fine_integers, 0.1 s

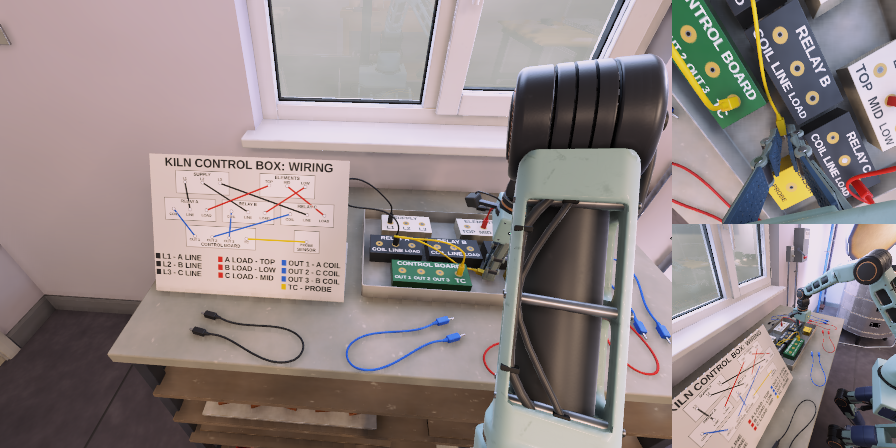R 551 -166 29, 3 -1 -100, 97 -25 3, 11. Base. Camera 5 142 588, 77 6 -63, 8 -100 0
55114,-16620,2867,24641,19050,258,1097,0,0,0

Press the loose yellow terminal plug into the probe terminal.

55159,-16591,2839,24643,19044,260,0,-15,-9,3
